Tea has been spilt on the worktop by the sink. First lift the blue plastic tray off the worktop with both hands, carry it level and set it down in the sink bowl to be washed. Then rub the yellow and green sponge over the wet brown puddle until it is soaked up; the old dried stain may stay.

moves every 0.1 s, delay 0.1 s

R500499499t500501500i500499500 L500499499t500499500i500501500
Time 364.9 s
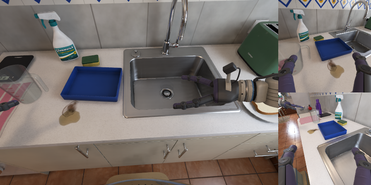C553 R536588318412536530537514592126t500426646i500574647e629579255 L397582307541534585591491460126t500575646i500426647e380585203

R498498501506497498500t500512500i500488500 L502498503501502502500t500488500i500512500
R493496505515492494500 L505497510503504506500i500512500
R488494510526486490500t500510499i500490499 L507496518505506511500t500489500i500511500
R484493513534482487500t500507499i500490499 L508496524506508514500t500493500i500511500
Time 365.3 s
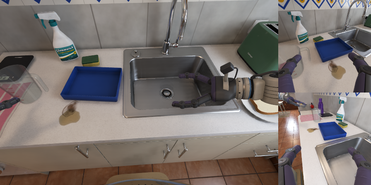C553 R534587320411536529530498595109t500437646i500562647e628579258 L398581310542534584590497456110t500563646i500437647e378585205

R481491514540479485500t500506500i500489500 L510496528507510518500t500494500i500511500
R479490515544476484500t500506500i500488500 L512495531508512522500t500495500i500511500
R479490515545474483500t500506500i500488500 L513495533509513525500t500494500i500511500
R480491515545474483500t500507500i500488500 L513494533510514527500t500493500i500511500
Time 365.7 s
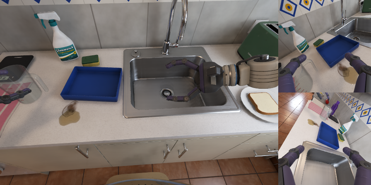C553 R526584326411540523495442581088t500445646i500550647e622577271 L402580322545537581579525444090t500556646i500450647e371579216

R480491514545474483500t500508500i500488500 L513494530511515528500t500492500i500511500
R479490514544473483500t500508500i500488500 L512493527511515529500t500492500i500512500
R479489515544471482500t500508500i500488500 L511493524511515529500t500492500i500512500
R479490515543471483500t500508500i500488500e477469533 L509492521511515529500t500492500i500512500
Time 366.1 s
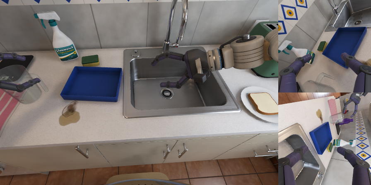C553 R517581332414548517456413524065t500454646i500536647e614571286 L407579335545544577549560437066t500546646i500463647e364567229

R478489514544469483500t500509500i500494500e478463530 L509491519511516529500t500493500i500511500
R478489514543468483500t500512500i500495500 L509490516510517529500t500489500i500506500
R479488514541469483500t500512500i500496500 L507490513509516528500t500488500i500504500
R478489513540468483500t500511500e471456522 L506490511508516529500t500488500
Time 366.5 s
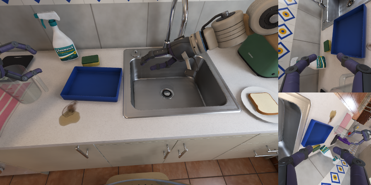C553 R508578338421559513443434451043t500467646i500527647e604557298 L410576343543552574506580441044t500535647i500474647e363560242

R478488513540466482500t500506499i500488497 L505490509508517529500t500497499i500507498
R479487513540465482500t500504500i500499500 L504490507507517529500t500491496i500518494e506483527
R480487511538465482500t500507498i500490497 L503490505506517529500t500497500i500499500e504475523
R480488510537465481500t500501500i500504501 L503490504506517529500i500494502e503471519
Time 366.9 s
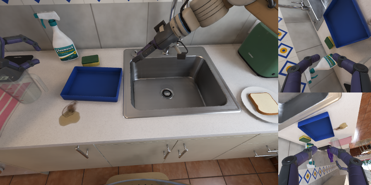C553 R499573344431571513470488405028t500475646i500520646e591540305 L412573347537561570459579454022t500524644i500485644e366555253

R480488510536464480500t500499501i500504501 L504489503505518528500e504470517
R480488510535463479500 L504489501504518527500i500496501e506471517
R480489510534462479500 L503488500504519527500e507471517
R480490510533462478500 L503488499503520527500
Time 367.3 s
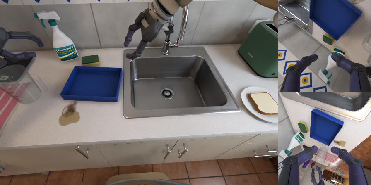C553 R490570349445581518526537411030t500476646i500523646e575524306 L412570348529569566422557475031t500524646i500476647e367543260

R481491509532462478500 L503489498502518526500e509471512
R480490508532460477500 L503489497501517524500e509468510
R482490506529463478500 L501489496501514521500e508472507
R483489505525467480500 L499489496500512517500e508478506
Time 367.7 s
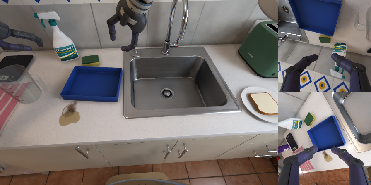C553 R482566354459586529577550461031t500476646i500523646e557511301 L413566348520576562403526499032t500524646i500476647e370531264

R487491503520473483500 L499491496500510514500e506483504
R491494502514481488500 L499493497500507511500e506484503
R496496500508490494500 L501495498500504507500e504489502
L502497499500502503500
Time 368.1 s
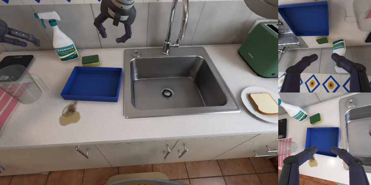C553 R477563356466586537593536502031t500476646i500523646e545506295 L411563347513579560401508511032t500524646i500476647e372523265

hold
hold
hold
hold
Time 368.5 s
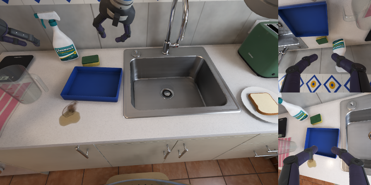C553 R477563356466586538593535504031t500476646i500523646e544506294 L411563347513579560401506512032t500524646i500476647e373522265

L501498498
R503498497 L502497497
R504498496 L503497497
hold
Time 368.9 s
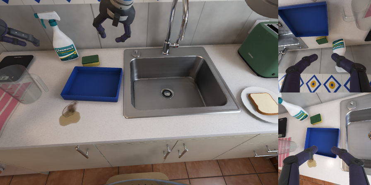C553 R477563356466586538593536504031t500476646i500523646e544506294 L412563346513579560401506512032t500524646i500476647e373522265

hold
hold
hold
R502502498e497504499 L501501498e501505503
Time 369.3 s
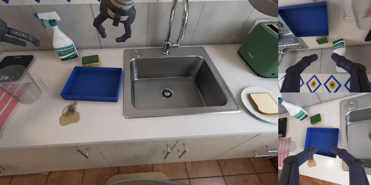C553 R477563356466586538593536504031t500476646i500523646e545506294 L412563346513579560401506512032t500524646i500476647e373522265

R502507498e497508499 L502506498e502512504
R502512498e497514499 L502511499e502519505
R502517498e497520500 L501516499e502524505
R502521498e498523501 L501521499e501526504
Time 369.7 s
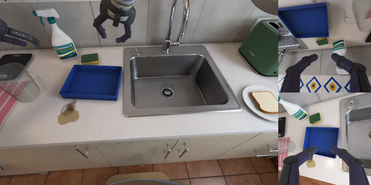C553 R477563356466586538593536504031t500476646i500523646e545505294 L412563346513579560401507512032t500524646i500476647e373523266

R502526498e499525502 L501525499e500526502
R502527498e499526502 L501527498e499526501
R502524498e498525501 L501523498e500524501
R502522498e497524501 L502522498e500523502
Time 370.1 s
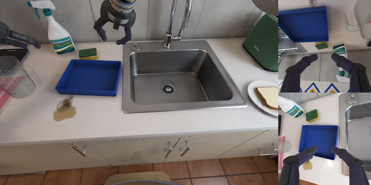C553 R477565355466586538593535504031t500476646i500523646e546504294 L412565346512579560401506512032t500524646i500476647e372524266

R502520498e497524500 L502520499e501522502
R502521499e497524501 L502522499e501523502
R502521499e497524501 L501521499e501523503
R501522498e497524501 L501521498e500523502
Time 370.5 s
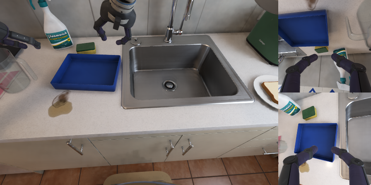C553 R478565355466586538593536504031t500476646i500523646e546504294 L412565345512579560401506512032t500524646i500476647e372524265

R501522498e498524501 L501521498e500523502
R502520498e497523501 L501519499500500500500e501522502
R502522499e498525502 L501521499e501524503
R502521498e498524502 L502520499e501523503
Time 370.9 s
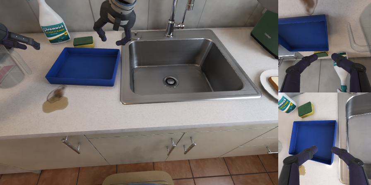C553 R478565354466586538593536504031t500476646i500523646e547504294 L412565344513579560401507512032t500524646i500476647e372524265

R502521498e498523501 L501520499e500522502
R502521498e498524501 L501521499e500522502
R501522498e497525502 L501522498e500524502
R501522498e498525502 L501522498e500524502
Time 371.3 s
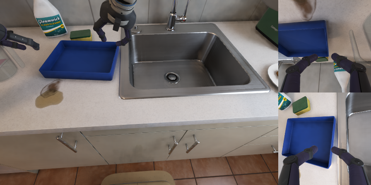C553 R478565353466586538593536504031t500476646i500523646e547504294 L412565344513579559401507512032t500524646i500476647e372524264

R502523499e498524502 L501522499e500524502
R502520499e498523502 L501519499e500522502
R502517498e498522501 L502516499e501520503
R501512498e497518500 L502511498e501517503
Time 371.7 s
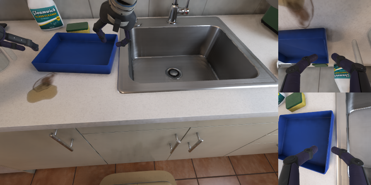C553 R478564351466586538593536504031t500476646i500523646e548503293 L412564342513579559401507512032t500524646i500476647e372523263

R501507498e497512500 L501507498
L501501498
hold
L502499499
